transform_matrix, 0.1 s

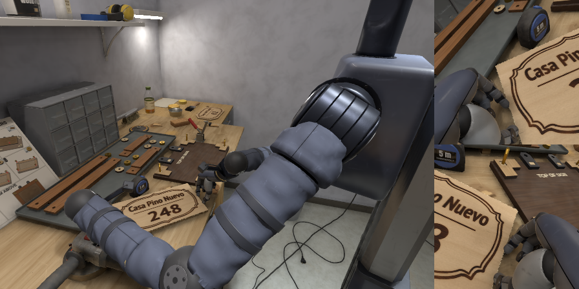R 447 65 20, 12 24 -96, 89 -45 -1, 16, tips 12 26 124, 14 70 125, 6 43 74, -10 40 66, -21 39 60. L 570 328 27, -11 -25 -96, -91 41 0, 13, tips 12 -30 123, 14 -72 125, 6 -44 68, -10 -41 60, -21 -40 55. Base. Camera 29 627 586, 48 -75 -45, -83 -55 4
right matrix: 0.436 0.892 0.116 0.447 0.859 -0.451 0.243 0.065 0.269 -0.007 -0.963 0.020; gripper: 0.016; thumb: 0.012 0.026 0.124; index: 0.014 0.070 0.125; middle: 0.006 0.043 0.074; ring: -0.010 0.040 0.066; little: -0.021 0.039 0.060
left matrix: -0.393 -0.913 -0.111 0.570 -0.877 0.409 -0.252 0.328 0.276 -0.001 -0.961 0.027; gripper: 0.013; thumb: 0.012 -0.030 0.123; index: 0.014 -0.072 0.125; middle: 0.006 -0.044 0.068; ring: -0.010 -0.041 0.060; little: -0.021 -0.040 0.055
base: 0.000 0.000 0.000

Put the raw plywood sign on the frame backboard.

right matrix: 0.402 0.900 0.166 0.450 0.831 -0.435 0.348 0.076 0.385 -0.002 -0.923 0.038; gripper: 0.018; thumb: 0.025 0.023 0.125; index: 0.016 0.070 0.126; middle: 0.006 0.043 0.075
left matrix: -0.398 -0.902 -0.170 0.563 -0.833 0.433 -0.344 0.315 0.384 0.005 -0.923 0.038; gripper: 0.014; thumb: 0.015 -0.027 0.124; index: 0.015 -0.067 0.125; middle: 0.006 -0.044 0.071; ring: -0.010 -0.041 0.063; little: -0.021 -0.040 0.056
